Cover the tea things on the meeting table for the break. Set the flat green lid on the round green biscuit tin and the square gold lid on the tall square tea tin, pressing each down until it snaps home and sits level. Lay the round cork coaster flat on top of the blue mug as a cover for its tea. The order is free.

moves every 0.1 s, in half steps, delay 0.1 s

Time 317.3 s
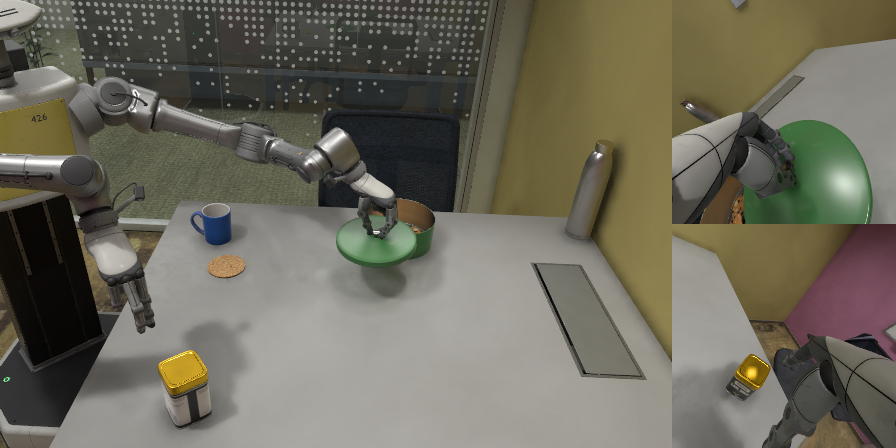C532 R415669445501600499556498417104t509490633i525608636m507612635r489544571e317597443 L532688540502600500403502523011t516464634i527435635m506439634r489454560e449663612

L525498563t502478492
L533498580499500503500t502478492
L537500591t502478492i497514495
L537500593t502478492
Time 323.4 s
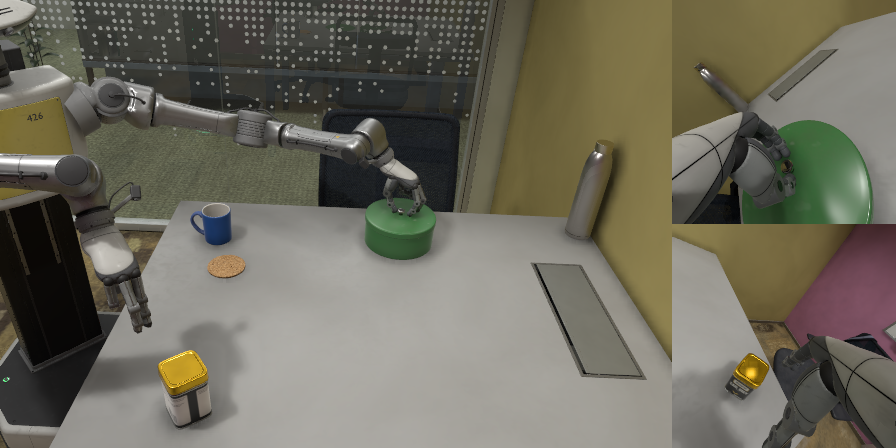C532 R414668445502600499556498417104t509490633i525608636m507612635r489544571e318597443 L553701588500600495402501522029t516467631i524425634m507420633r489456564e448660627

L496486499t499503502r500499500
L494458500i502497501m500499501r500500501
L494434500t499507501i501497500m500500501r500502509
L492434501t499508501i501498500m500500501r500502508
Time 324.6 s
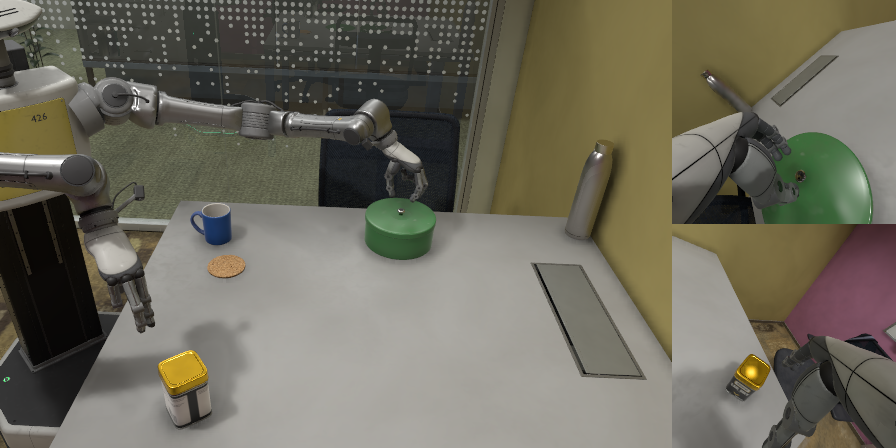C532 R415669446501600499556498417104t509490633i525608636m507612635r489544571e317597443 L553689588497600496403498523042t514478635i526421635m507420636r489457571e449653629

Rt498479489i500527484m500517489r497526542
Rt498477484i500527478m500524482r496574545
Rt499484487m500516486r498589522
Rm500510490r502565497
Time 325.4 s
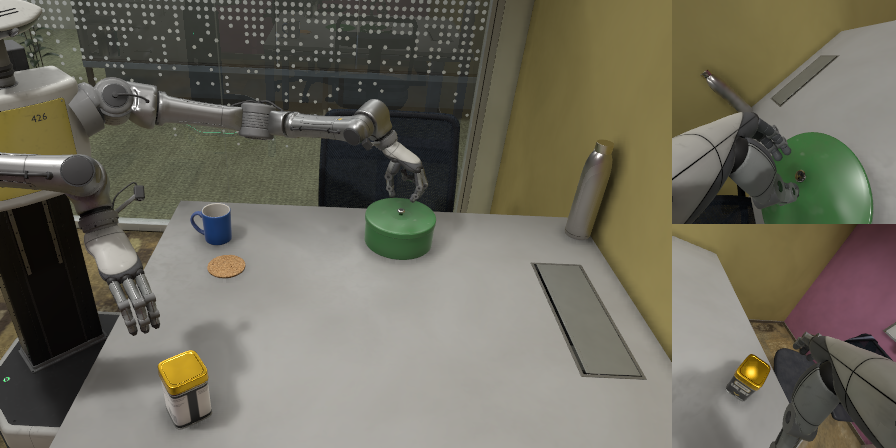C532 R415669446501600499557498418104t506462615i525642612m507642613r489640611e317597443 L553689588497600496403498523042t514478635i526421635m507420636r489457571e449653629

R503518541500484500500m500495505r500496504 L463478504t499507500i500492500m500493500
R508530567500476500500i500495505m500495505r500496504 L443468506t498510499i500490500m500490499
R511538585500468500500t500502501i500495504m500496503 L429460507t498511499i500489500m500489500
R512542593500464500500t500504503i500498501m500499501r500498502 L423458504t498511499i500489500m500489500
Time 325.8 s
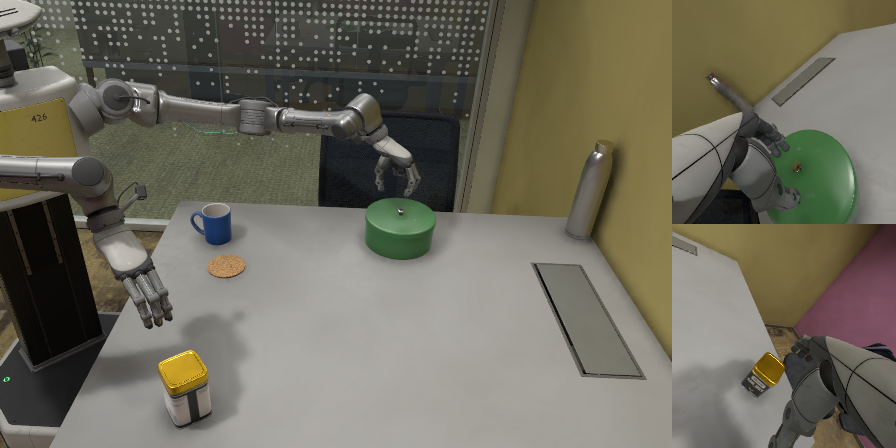C532 R416674456501600499567499426104t506468619i525636618m506636619r489636616e319598444 L545684589498600496403499522059t512486634i526411635m507411635r489457571e446654637

R512542593500462500500t500501500i500499501m500498501 L428460505t498511500i500489500m500489500
R511542591500462500500i500499501m500499501 L444468504t498511500i500489500m500489500
R511542591502464499500 L461476503t498511500i500490500m500489500
R513542589502464499500t500499499 L477488501t498510499i500491500m500489500
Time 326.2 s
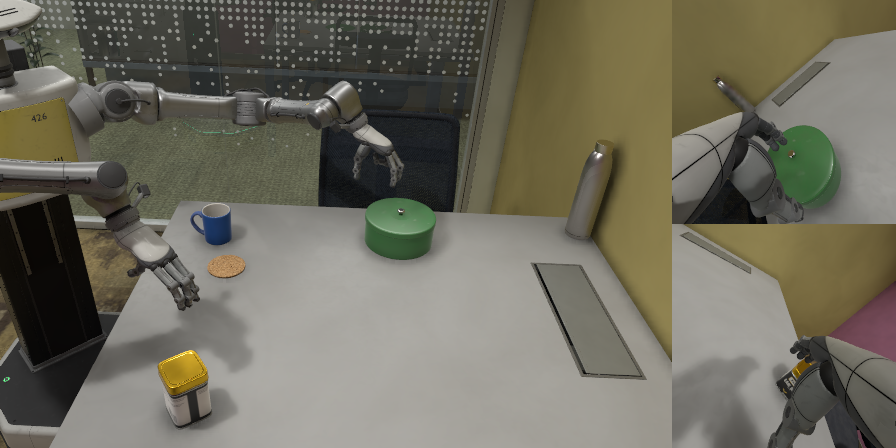C532 R419683475501600499585499447104t507470620i525634620m506634621r489634617e325603446 L532677590498600496403499522088t510501634i526397636m507397635r489457571e441652649

R511542591502462499500 L489494499t499507499i499496500e501492502
R511540589500462500500 Li500496500m500496500
R511540589500462500500 Lt500502500
R512540587502464499500
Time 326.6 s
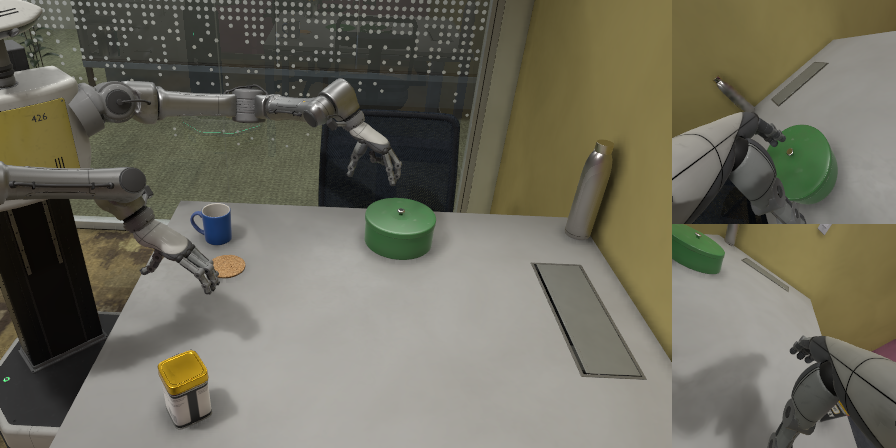C532 R422692494500600499596499472104t507470620i525633620m506634621r489634617e333608450 L531676590497600496403498522104t509510633i526388635m507388636r489457571e440650652

R512540587502464499500
R510540587502462499500 Li500499500
R511540589500462500500
R511540591500464500500
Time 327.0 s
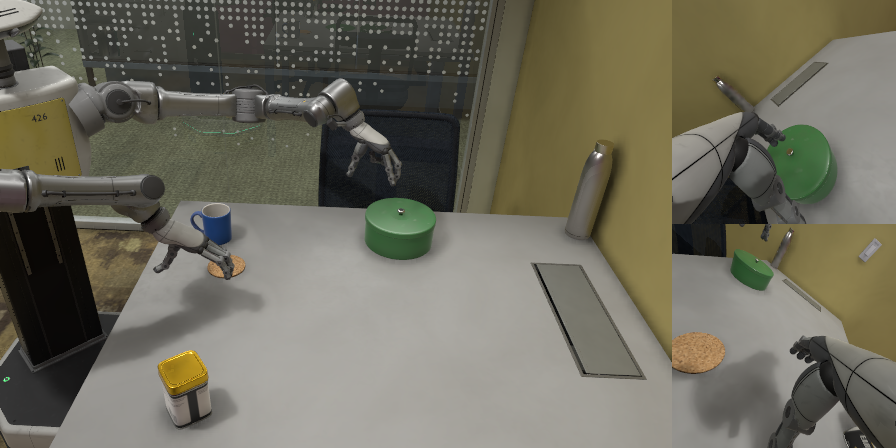C532 R425701513500600499600500499104t507470620i525633620m506634621r489634617e341616456 L531676590497600496403498522104t509510633i526388635m507388636r489457571e440650652

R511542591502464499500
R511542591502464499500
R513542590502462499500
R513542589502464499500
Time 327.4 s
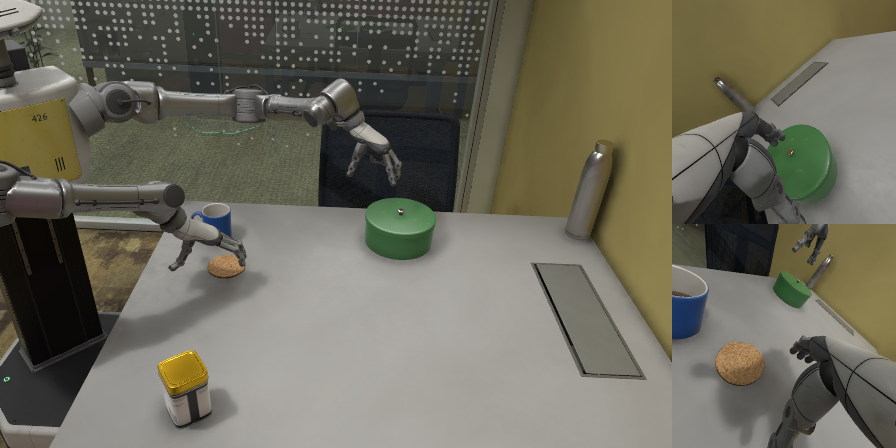C532 R428710532499600499597501526104t507470620i525633620m506634621r489634617e350624464 L531676590497600496403498522104t509510633i526388635m507388636r489457571e440650651

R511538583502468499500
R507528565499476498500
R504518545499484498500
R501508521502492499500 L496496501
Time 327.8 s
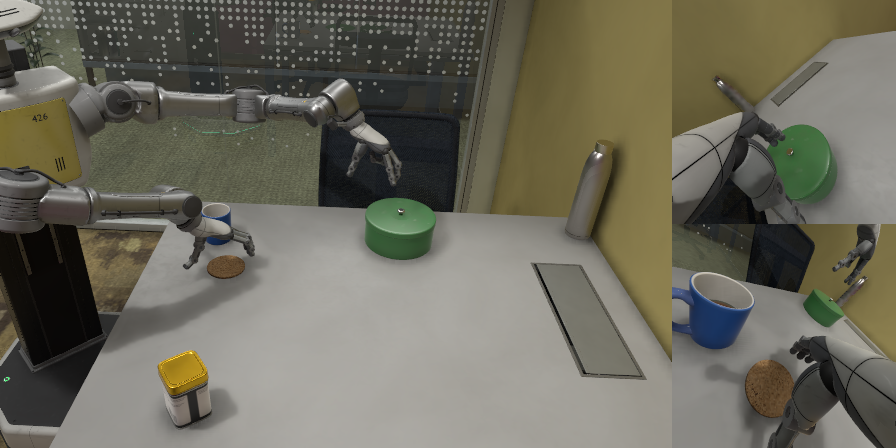C532 R431717548499600499589501546104t507470620i525633620m506634621r489634617e357633474 L531676590497600496403498522104t509510633i526388635m507388636r489457571e440650651

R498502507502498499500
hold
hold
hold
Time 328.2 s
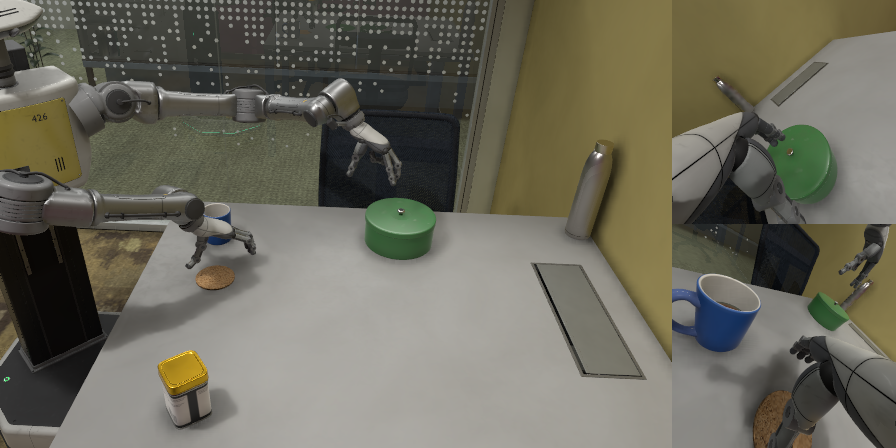C532 R431718550500600500588501548104t507470620i525633620m506634621r489634617e357635476 L531676590497600496403498522104t509510633i526388635m507388636r489457571e440650652

hold
R487506481500506500500
R477514461500514500500
R469520451500520500500
R470522455500520500500
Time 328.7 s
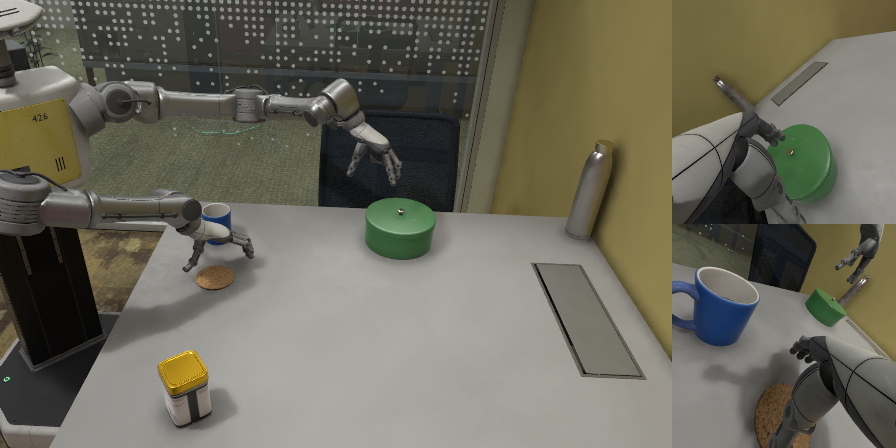C532 R429720546500600500590500543104t507470620i525633620m506634621r489634617e356634474 L531676590497600496403498522104t509510633i526388635m507388636r489457571e440650652

R479526469500514500500
R489526485
R489520493
R483512493
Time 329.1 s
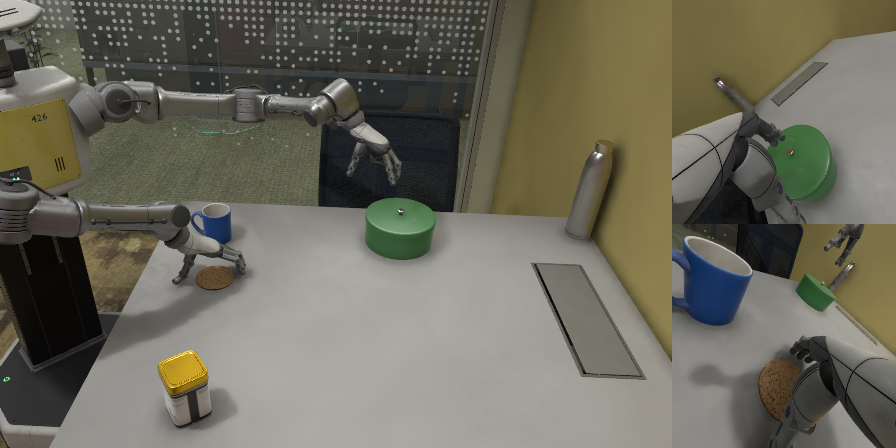C532 R426725539500600500594500534104t507470620i525633620m506634621r489634617e353635469 L531676590497600496403498522104t509510633i526388635m507388636r489457571e440650652

R473504490
R464502487
R451502485t500498499m500498501
R441502482m500497501
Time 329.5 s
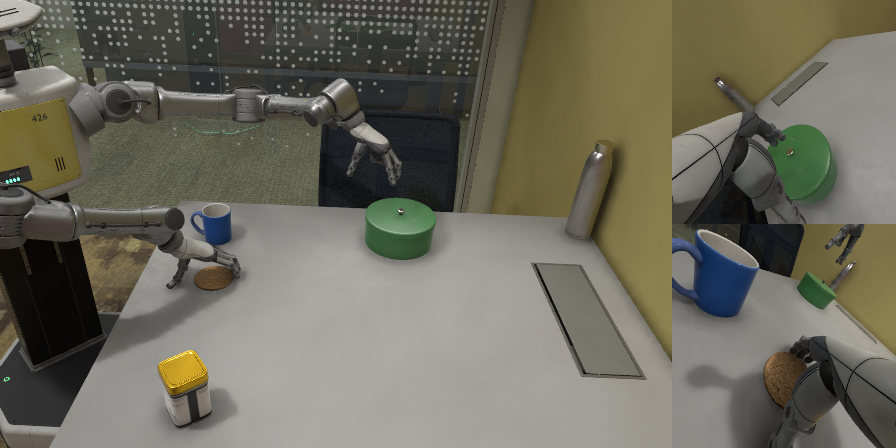C532 R421727537500600500594500534104t507470620i525633620m506636620r489634617e351636466 L531676590497600496403498522104t509510633i526388635m507388636r489457571e440650652

R434502480
R434500480m500496502
R434500480
R434502480
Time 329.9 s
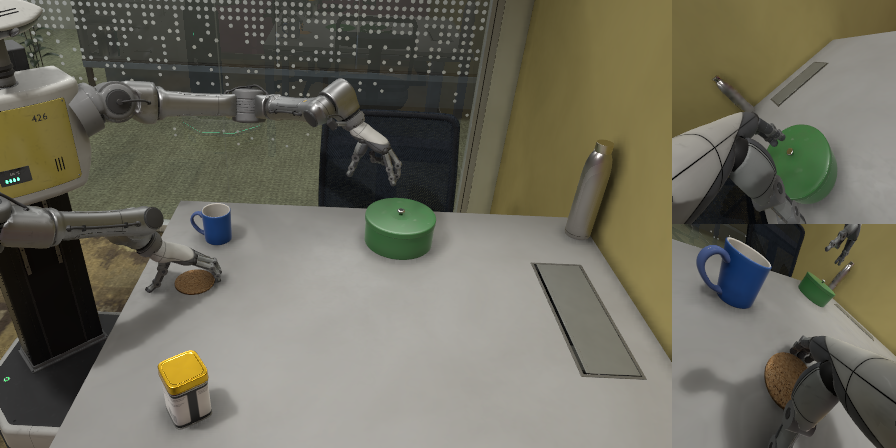C532 R409727533501600500594499534104t506468619i525633620m506635620r489634617e344636458 L531676590497600496403498523104t509510633i526388635m507388636r489457571e440650651

R434502478
R434502478
R434502480m500496502
R434502480t500501500
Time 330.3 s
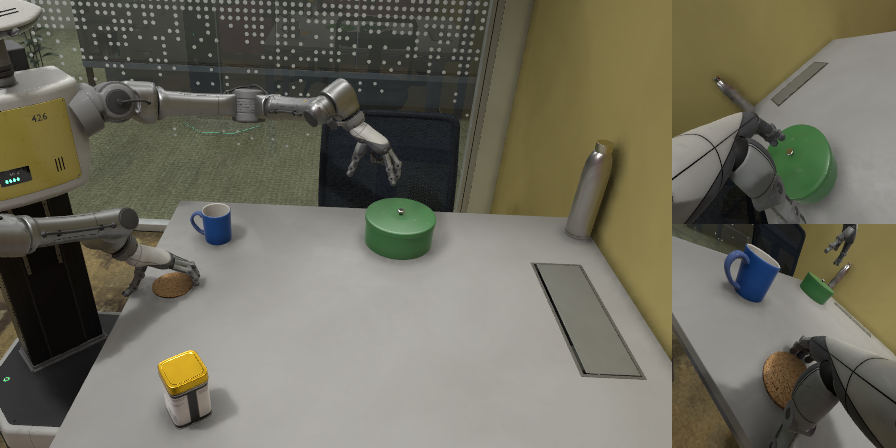C532 R396727529501600500594499534104t506468619i525633620m506635620r489634617e336637450 L531676590497600496403498522104t509510633i526388635m507388636r489457571e440650651

R434502480
R436502479
R448502484
R461502490
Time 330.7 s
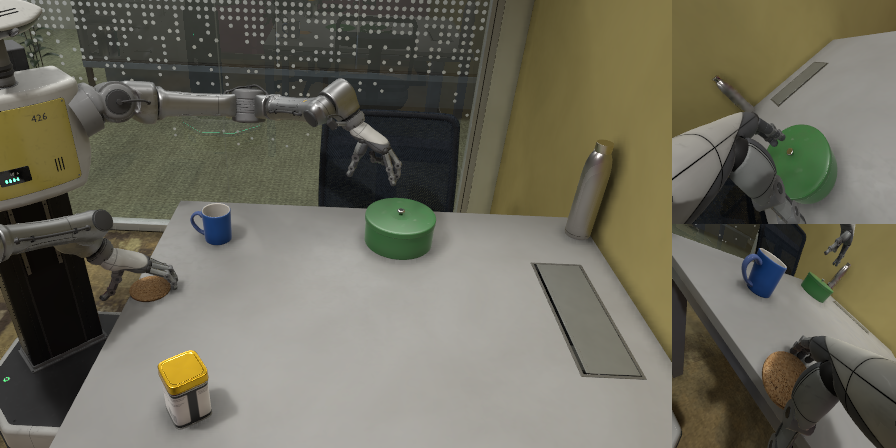C532 R384727524501600500594499534104t507469620i525633620m506634621r489634617e327638443 L531676590497600496403498523104t509510633i526388635m507388636r489457571e440650651

R470502491
R475500494
R486488496m501495502
R497474499
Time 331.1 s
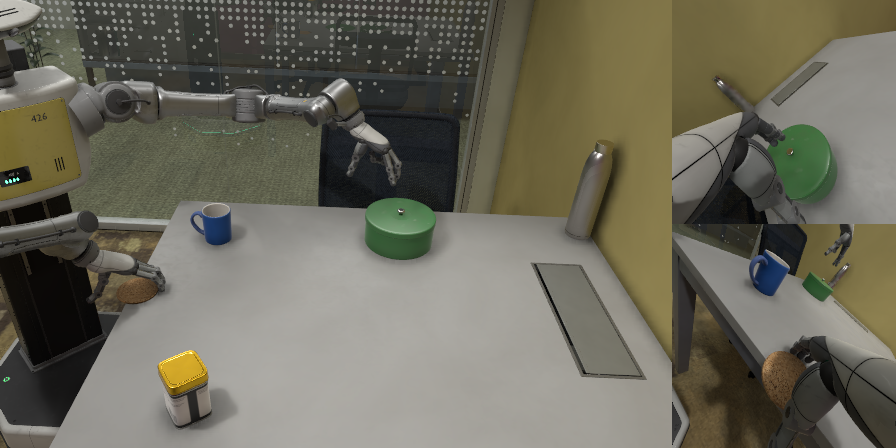C532 R377727522501600500594499534104t507470620i525633620m506634621r489634617e323638441 L531676590497600496403498522104t509510633i526388635m507388636r489457571e440650651

R503458501m500499500
R501450502m499503498
R499454503
R498464501m500503499
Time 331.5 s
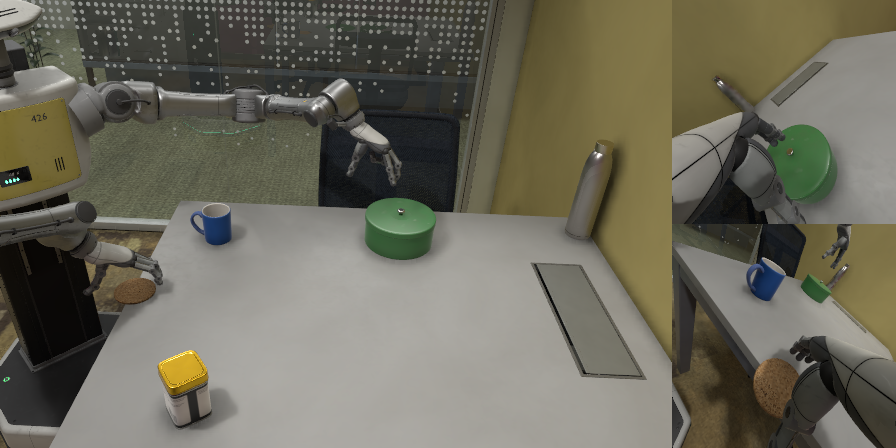C532 R377719522500600500594500534104t507470620i525633620m507631622r489634617e323631440 L531676590497600496403498522104t509510633i526388635m507388636r489457571e440650651

R498480501
hold
hold
hold
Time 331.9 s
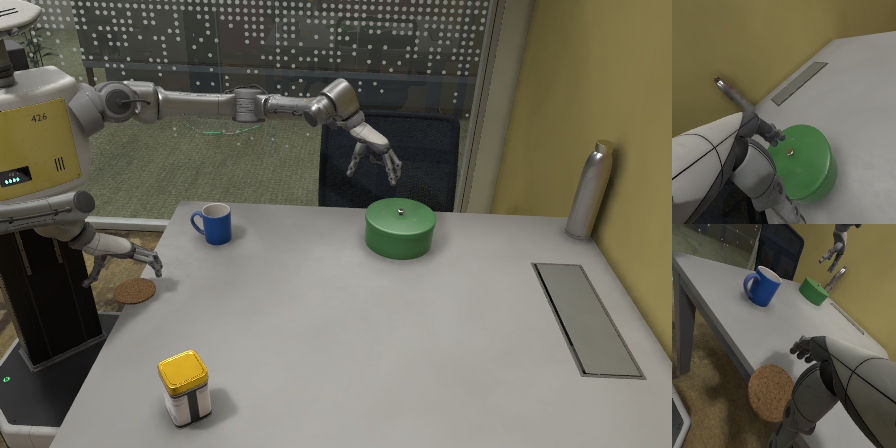C532 R378715522500600500594500534104t507470620i525633620m507634621r489634617e323627441 L531676590497600496403498522104t509510633i526388635m507388636r489457571e440650651

R496498499
hold
Rt500501501i500497503m500499501r500498501
Rt500506505i500492507m500494505r499475507
Rt501514510i501487511m500488509r498433498
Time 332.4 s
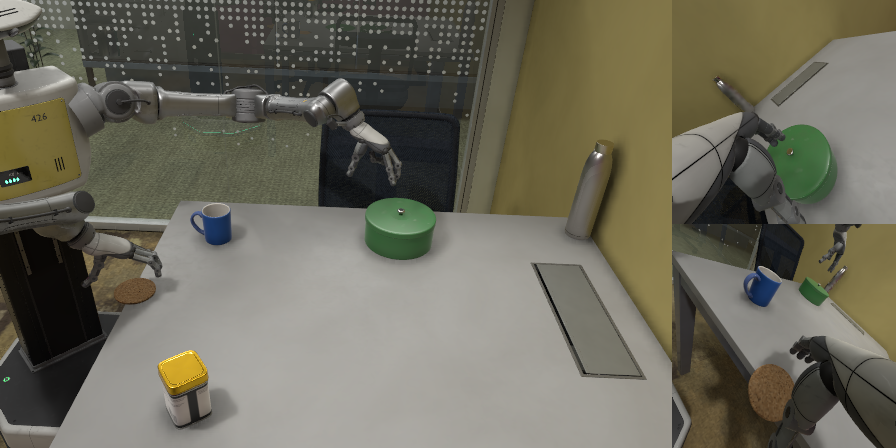C532 R377715522500600500594500534104t507470620i525633621m507634621r489634617e323627440 L531676590497600496403498522104t509510633i526388635m507388636r489457571e440650651

Rt502517511i501483512m500486511r499420470
Rt502514507m500485510r501441448
Ri500491504r502476459
Ri500497501
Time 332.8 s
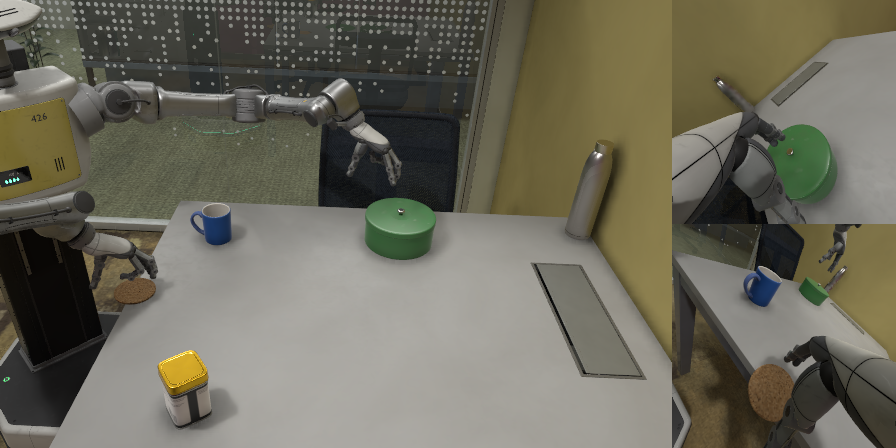C532 R377715522499600500594500534104t508487632i526615634m507619633r488549591e323627440 L531676590497600496403498522104t509510633i526388635m507388636r489457571e440650651

Rr501499495
hold
R497498503503504501500
R495498510509510503500
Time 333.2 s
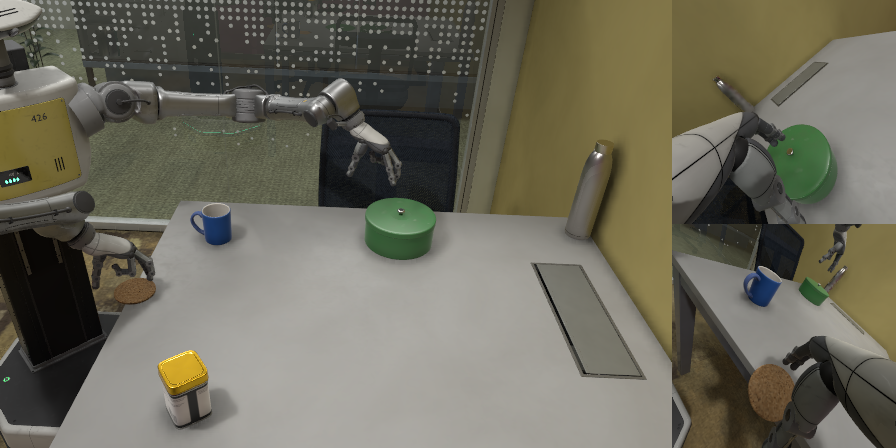C532 R377715522499600500594500534104t509490633i526612635m506613636r489543572e323627440 L531676590497600496403498522104t509510633i526388635m507388636r489457571e440650651

R493496517519518506500
R491492522530528509500
R490488527540538514500e463564483
R489484529548546518500e452582482
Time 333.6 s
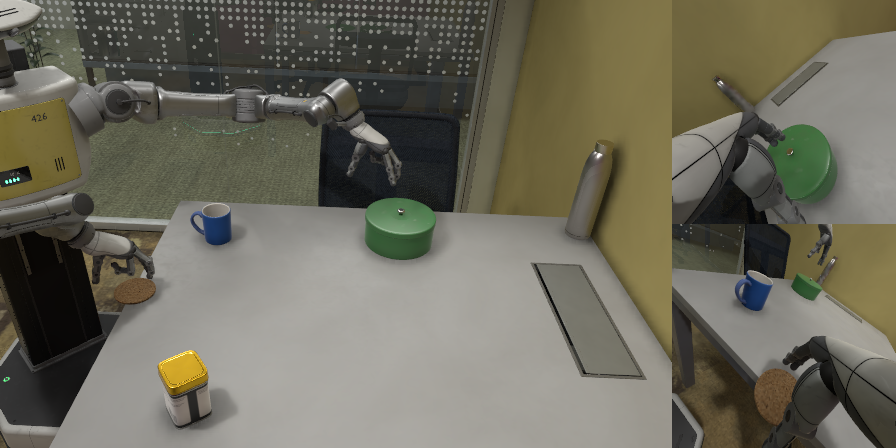C532 R376713527495598517598502519104t509490633i526612635m506613636r489543572e318636438 L531676590497600496403498522104t509510633i526388635m507388636r489457571e440650651

R489480525556554521500e440592484
R488476521564560527500e430594487
R491472511568566532500e418600489
R491470499571570535500e407606499
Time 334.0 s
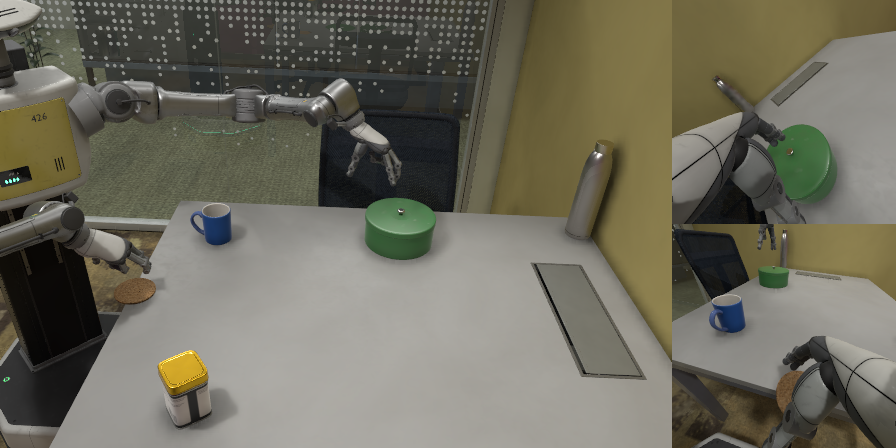C532 R374709533493585553598516487104t509490633i526612635m506613636r489543572e308650435 L531676590497600496403498522104t509510633i526388635m507388636r489457571e440650651

R488472483573572537500e395604508
R485474469574572539500e387598515
R484480457571572542500e386592523
R480486448569570542500e386582532
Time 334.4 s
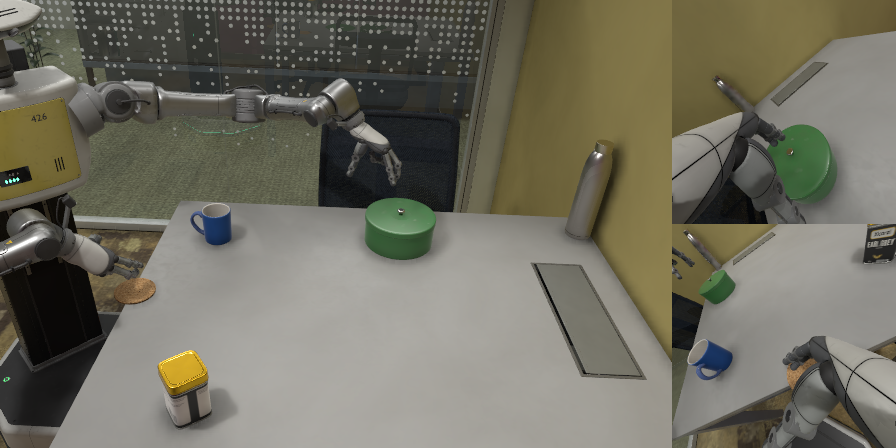C532 R373702531512548587573555460104t509490633i526612635m506613636r489543572e287671436 L531676590497600496403498523104t509510633i526388635m507388636r489457571e440650651

R475494443566566541500e387570536
R470502441561562539500e393558538
R466506442556556536500e399546540
R463508447549548532500e412536540
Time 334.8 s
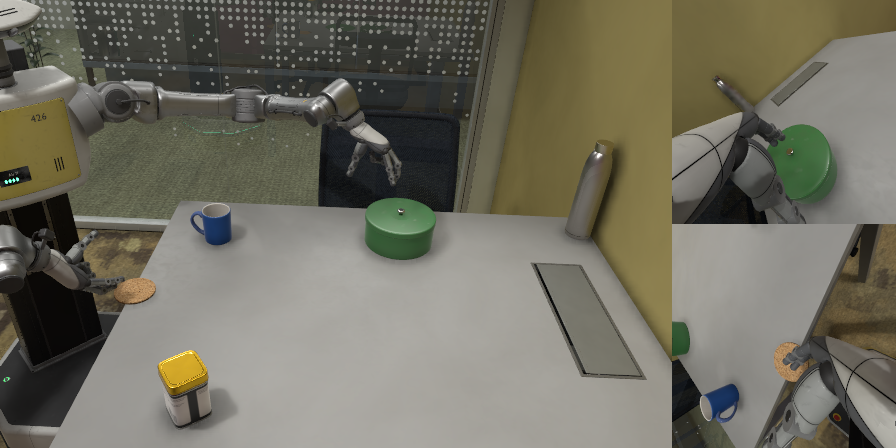C532 R370699520547514587532589469104t509490633i526612635m506613636r489543572e264685443 L531676590497600496403498523104t509510633i526388635m507388636r489457571e440650651

R465508453541540528500e425526535
R470508461533532523500e441518530
R476506472525524517500e454512522
R482504483516516509500e472508516
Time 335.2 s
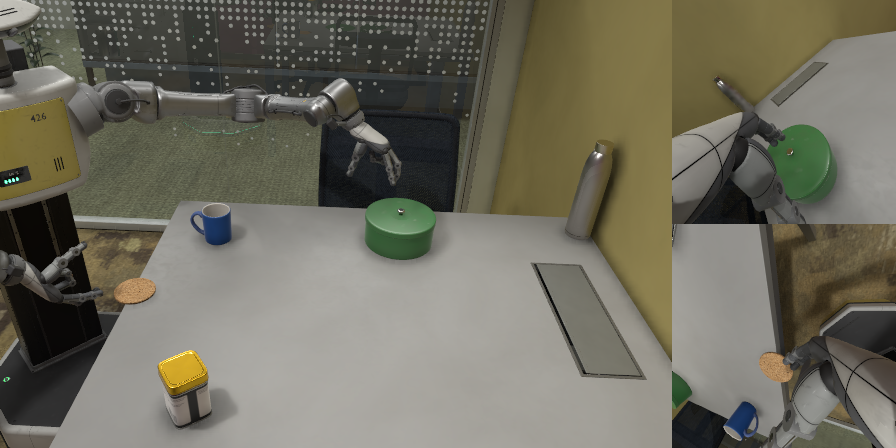C532 R364700509570502572505600493104t509490633i526612635m506613636r489543572e248691450 L531676590497600496403498522104t509510633i526388635m507388636r489457571e440650651

R489502491508508504500e486506509
R497500497
hold
hold
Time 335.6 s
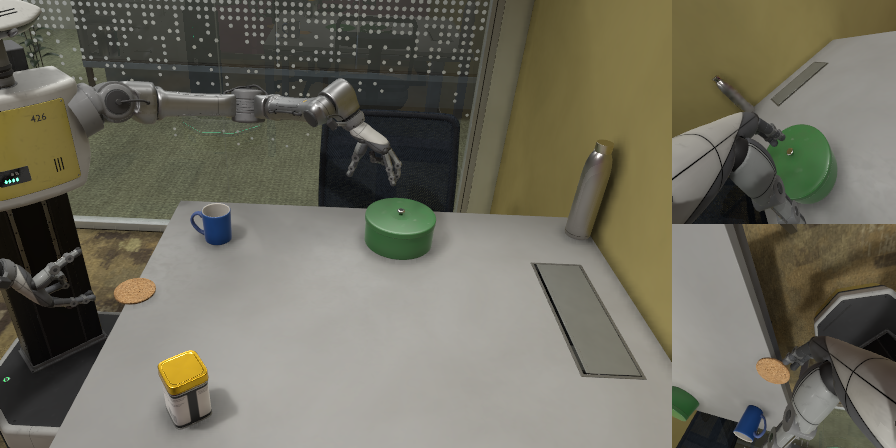C532 R363701506575500566500600500104t509490633i526612635m506613636r489543572e243692453 L531676590497600496403498522104t509510633i526388635m507388636r489457571e440651651

hold
R499522503t501507501i500494501m500496500
R499546504t502510501i500490501m500493500
R502568506t502512501i500488501m500490500
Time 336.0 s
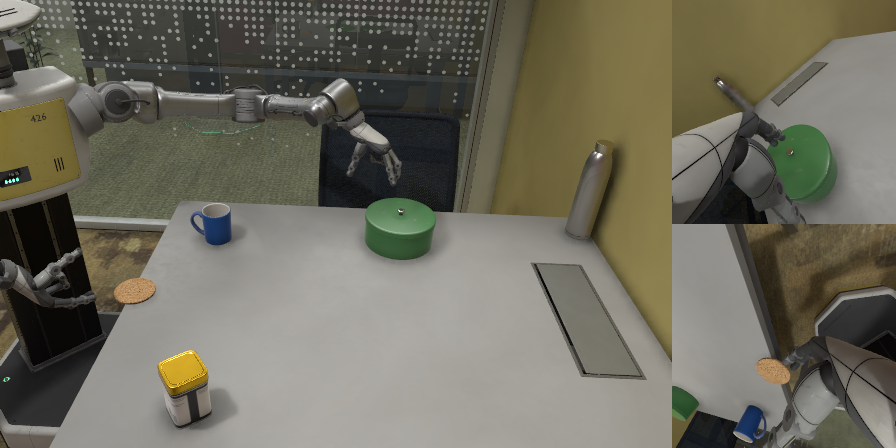C532 R363702506575500566500600500104t509491633i526611635m506612636r489543572e243692453 L531676590497600496403498522104t509510633i526388635m507388636r489457571e440650651

R502580506t502511500i500489500m500489500
R505582509t502511500i500490500m500489500
R508574512t502511500i500490500m500489500
R516550516t502511501i500490500m500489500
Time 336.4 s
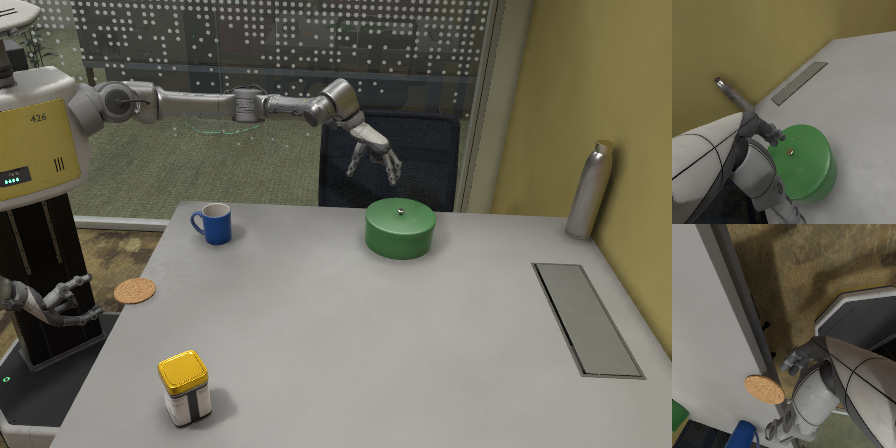C532 R364718508575500566500600500074t511507634i526595636m506599636r489543572e241699460 L531676590497600496403498522104t509510633i526388635m507388636r489457571e440651651

R520530523t502511501i500489500m500489500
R525510525t502509500i500489500m500489500
R527504525t501508500i500495500m500489500
R527500525t500502500i500495500m500494500
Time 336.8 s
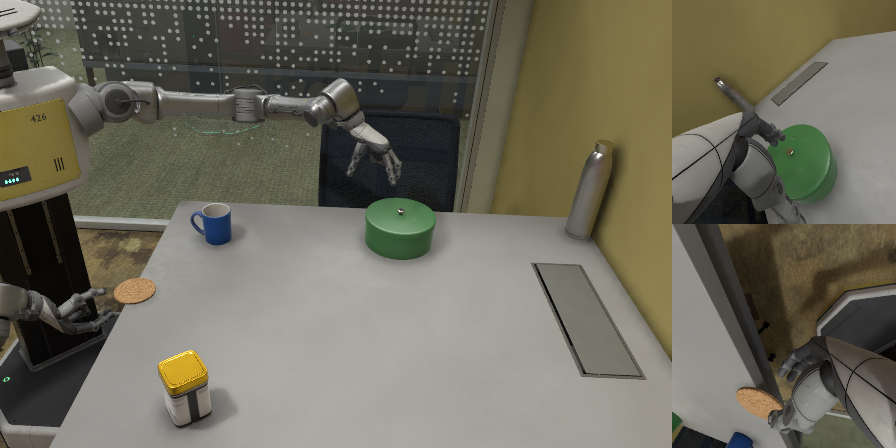C532 R368726512575500566500600500047t513520635i526582636m506585636r489543572e246704463 L531676590497600496403498522104t509510633i526388635m507388636r489457571e440651651

R522498522t500503500i500496500m500495500
R511498513t500502499i500496499m500498499r500500499
R502498506t501508498i499495499m500495498r500501497
R498498501t500501500i500499500m500499500r500501500
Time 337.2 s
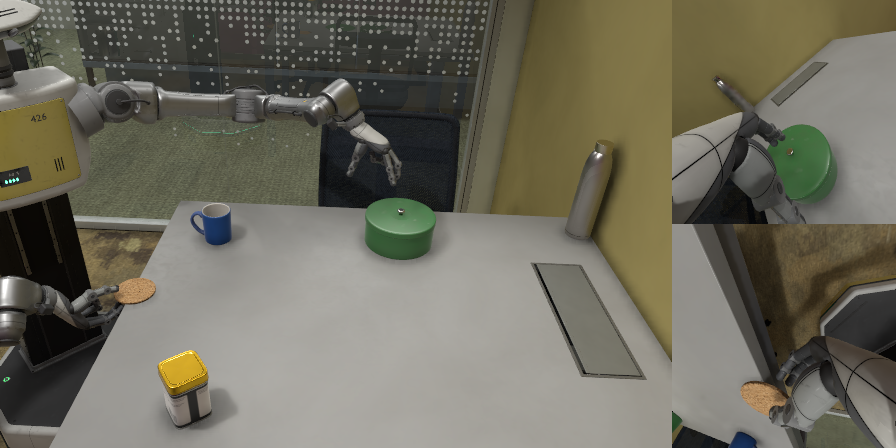C532 R373726516575500566500600500036t514524634i526576635m506577635r489543571e252707464 L531676590497600496403498522104t509510633i526388635m507388636r489457571e440651651

Rr500500501
Rt500501501i500497501m500497501
Rt501504500i500495500m500495500
Rt501505500i500494500m500495500
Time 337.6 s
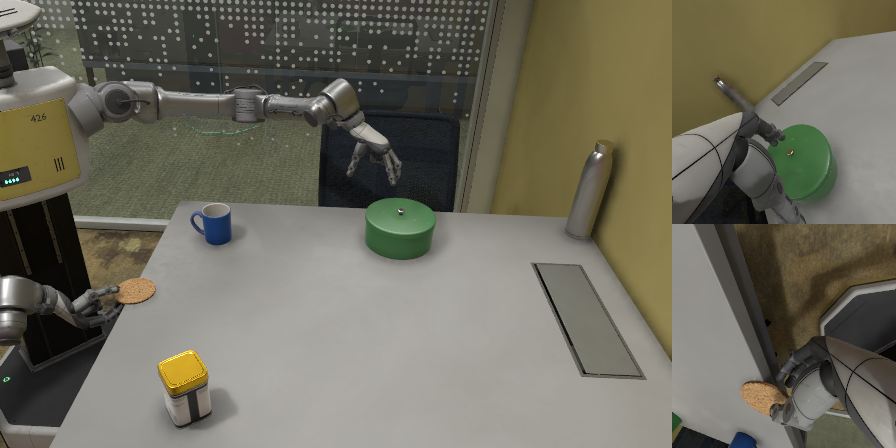C532 R373726516575500566500600500030t515527634i526573636m506574635r489544571e252707464 L531676590497600496403498522104t509510633i526388635m507388636r489457571e440650651

Rt501505500i500494500m500495500
Ri500494500m500495500
Rt501504500i500494500m500495500
Rt501504500i500494500m501495500
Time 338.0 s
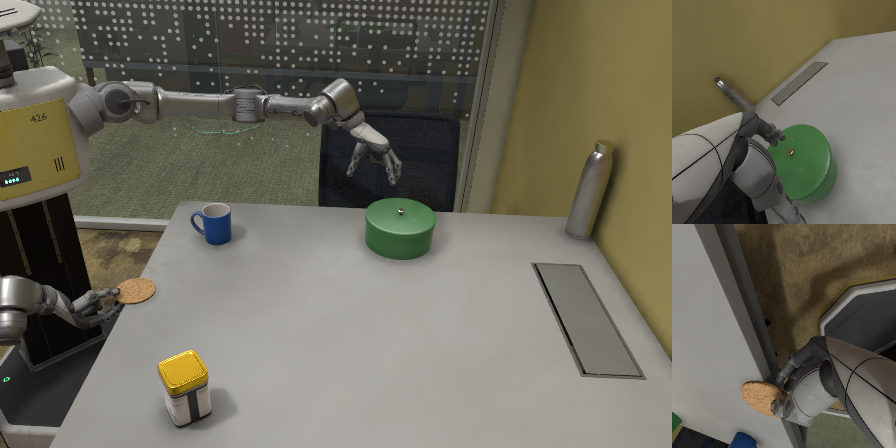C532 R373726516575500566500600500017t516533634i526565636m506567635r489544571e252707464 L531676590497600496403498522104t509510633i526388635m507388636r489457571e440650651

Rt501504500i500494500m501495500
Rt501504500i500493500m500495500
Rt501504500i500494499m500494500
Rt501504500m500494500
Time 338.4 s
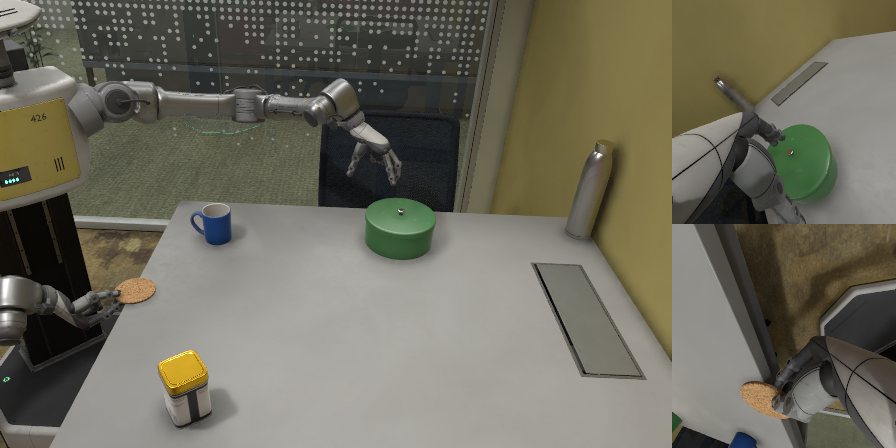C532 R373726516575500566500600500006t516537634i526558636m507561636r489544571e252707464 L531676590497600496403498522104t509510633i526388635m507388636r489457571e440650651

Rt500501500m500497500
Rt500506498i499496499m499499498r500500499
Rt501512496i498493498m499497497r500500497
Rt501515495i498492497m499495497
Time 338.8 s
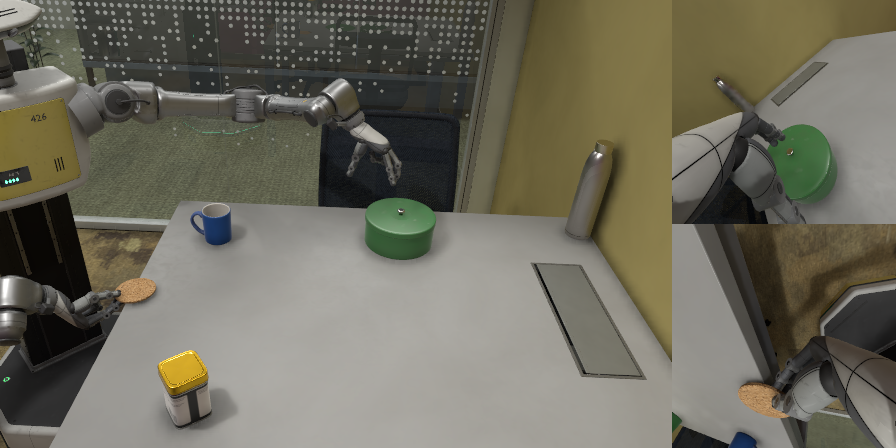C532 R373726516575500566500600500003t517538634i526556636m507558635r489544571e252707464 L531676590497600496403498522104t509510633i526388635m507388636r489457571e440650651

Rt501514495r500500497
Rt501514496i497491497m500494498r500500497
Rt501514495m500494497r500500497
Rt501514496r500500497
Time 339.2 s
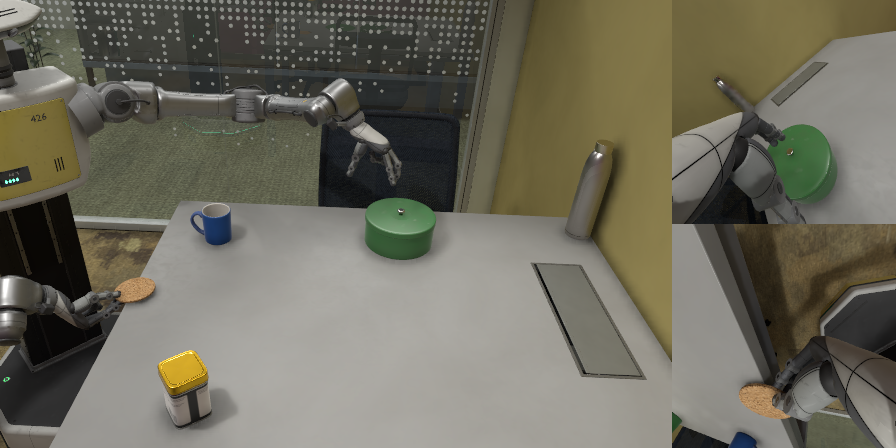C532 R373726516575500566500600500001t517539634i526556636m507558635r489544566e252707464 L531676590497600496403498522104t509510633i526388635m507388636r489457571e440650651

Rt501514495r500501497
R498496501t501514495r500501497
R498484501t501514495m500495498r500501497
R497470499t501514495
